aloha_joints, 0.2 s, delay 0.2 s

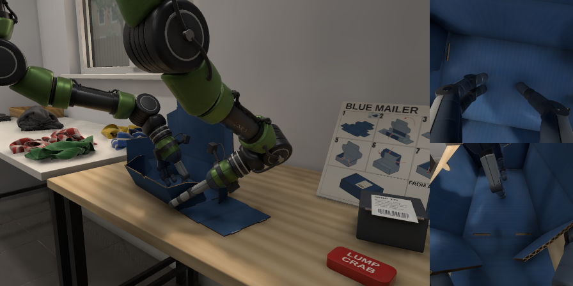R joints 3 16 43 38 -103 -27, 453 -68 34, 11 76 -64, 99 -7 9, 126, tips 0 -103 127, 12 102 129, -12 103 129. L joints -17 -3 79 39 -57 81, 469 63 22, 30 4 -95, -5 -100 -6, 48, tips 0 33 145, 12 -31 146, -12 -32 147. Torso joints 774. Base. Camera -73 -619 330, 70 68 -21, 70 -72 1
[-0.290, -0.056, 1.378, 0.680, -0.993, 1.410, 0.38, 0.000, 0.033, 0.145, 0.012, -0.031, 0.146, -0.012, -0.032, 0.147, 0.055, 0.288, 0.756, 0.661, -1.806, -0.467, 1.00, 0.000, -0.103, 0.127, 0.012, 0.102, 0.129, -0.012, 0.103, 0.129, 0.774, 0.000, 0.000, 0.000]

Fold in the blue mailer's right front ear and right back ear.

[-0.300, -0.046, 1.339, 0.668, -0.969, 1.415, 0.46, 0.000, 0.046, 0.147, 0.012, -0.031, 0.147, -0.012, -0.027, 0.146, 0.040, 0.224, 0.850, 0.738, -1.762, -0.368, 1.00, 0.000, -0.103, 0.126, 0.012, 0.103, 0.127, -0.012, 0.102, 0.128, 0.773, 0.000, 0.000, -0.001]
